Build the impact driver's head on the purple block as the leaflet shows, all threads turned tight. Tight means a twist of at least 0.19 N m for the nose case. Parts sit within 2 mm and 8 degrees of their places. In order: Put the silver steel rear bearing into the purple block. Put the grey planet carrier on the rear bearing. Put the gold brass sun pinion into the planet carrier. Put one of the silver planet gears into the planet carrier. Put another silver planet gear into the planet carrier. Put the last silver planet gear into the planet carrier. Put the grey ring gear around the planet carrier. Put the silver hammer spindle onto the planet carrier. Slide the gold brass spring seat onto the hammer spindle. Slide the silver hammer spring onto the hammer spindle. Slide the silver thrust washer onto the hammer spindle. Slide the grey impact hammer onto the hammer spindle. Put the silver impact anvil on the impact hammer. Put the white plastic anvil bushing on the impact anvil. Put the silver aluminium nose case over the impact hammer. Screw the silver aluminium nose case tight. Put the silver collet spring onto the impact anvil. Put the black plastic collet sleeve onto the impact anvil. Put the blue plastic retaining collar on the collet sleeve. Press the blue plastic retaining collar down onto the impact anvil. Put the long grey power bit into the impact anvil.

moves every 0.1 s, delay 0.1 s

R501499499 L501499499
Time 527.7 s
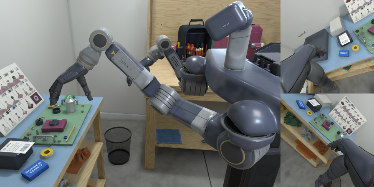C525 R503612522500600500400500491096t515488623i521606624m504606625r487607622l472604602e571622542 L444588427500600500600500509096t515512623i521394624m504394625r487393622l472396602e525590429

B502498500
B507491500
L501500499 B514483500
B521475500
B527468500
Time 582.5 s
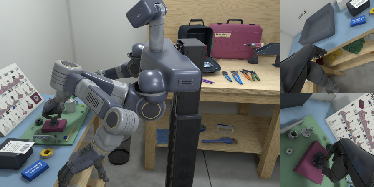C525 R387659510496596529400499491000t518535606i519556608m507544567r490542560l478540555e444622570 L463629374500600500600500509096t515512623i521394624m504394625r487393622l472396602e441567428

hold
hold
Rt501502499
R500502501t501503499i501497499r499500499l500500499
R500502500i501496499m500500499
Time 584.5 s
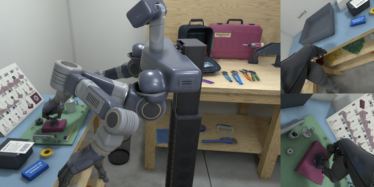C525 R387659509496596529400499490000t518535606i519556608m507545565r490542559l479541553e444622570 L463629374500600500600500509096t515512623i521394624m504394625r487393622l472396602e441567428

hold
hold
R501502502
hold
hold
R501500501
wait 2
R501500501
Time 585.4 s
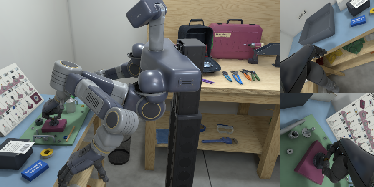C525 R387659509497596529400499491000t518535606i519556608m507545565r490542559l479541553e444622570 L463629374500600500600500509096t515512623i521394624m504394625r487393622l472396602e441567428

R501499500
hold
hold
hold
R501500501t501502499i500498498
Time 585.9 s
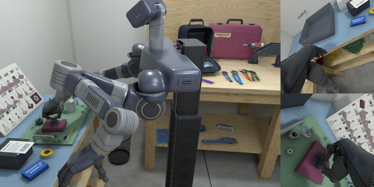C525 R387659509497596529400499491000t518535606i519556608m507545565r490542559l479541553e444622570 L463629374500600500600500509096t515512623i521394624m504394625r487393622l472396602e441567428

R501501501t500501500i500499500
R501502501t500499500i500501500
Rt500497500i500502500
Rt500496501i500504500
Rt500495501i499506500
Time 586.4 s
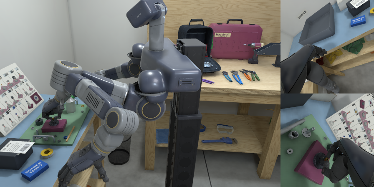C525 R387659509497596529400499491002t518534606i519557608m507545565r490542559l479541553e444622570 L463629374500600500600500509096t515512623i521394624m504394625r487393622l472396602e441567428

Rt500493501i499509500m500499504r500500502l500498502
Rt500492501i499508500m500500506r500500504l500498503
Rt500493501i499504500m500499507l500499502
Ri499500500m500500505r499500503l500500502
Ri500498500l500500502
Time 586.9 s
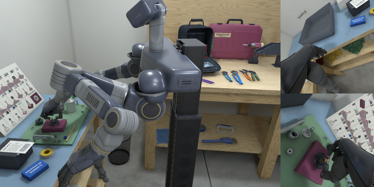C525 R387659509497596529400499491015t517526606i518567608m507544572r490542562l479539556e444622570 L463629374500600500600500509096t515512623i521394624m504394625r487393622l472396602e441567428

Rt500502500r500500502
Rt500505500r500500502l500500502
Rm500500501
Rr500499501
Rr500499501l501500501
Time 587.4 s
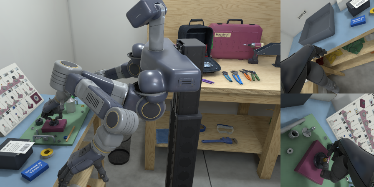C525 R387660510497596529400499491011t517528607i518565608m507544574r490541565l478539559e445623570 L463629374500600500600500509096t515512623i521394624m504394625r487393622l472396602e441567428

hold
hold
R501499501
R501497501
R501496500
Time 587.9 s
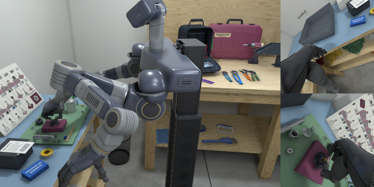C525 R387660510497596529400499491011t517529607i518565608m507544574r490541566l479539559e445623570 L463629374500600500600500509096t515512623i521394624m504394625r487393622l472396602e441567428

R501495500
R501495500
hold
hold
R501499501
R503495503
